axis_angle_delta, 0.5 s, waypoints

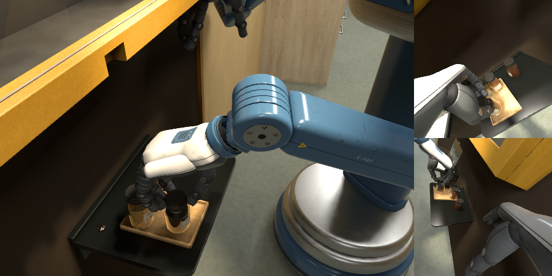R 576 -175 263, 0 0 -100, 100 0 0, 136, tips 21 -15 175, 30 148 177, 6 149 178, -18 150 173, -40 147 146. L 846 169 116, 7 -7 -99, -70 71 -10, 31, tips 21 -38 176, 29 -86 177, 6 -95 179, -17 -86 173, -39 -89 155. Camera 984 593 598, -34 -71 -62, -89 45 -2

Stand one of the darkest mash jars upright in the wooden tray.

right position: 0.0 0.0 0.0; rotation: 0.01 -1.00 0.00 0.1
left position: -0.1 -0.4 -0.8; rotation: 0.99 0.13 -0.01 2.9; gripper: 1.6; thumb: 0.0 -1.1 -0.2; index: 0.0 0.2 0.0; middle: 0.0 0.9 -0.3; ring: 0.0 0.2 0.0; little: 0.0 0.2 0.0
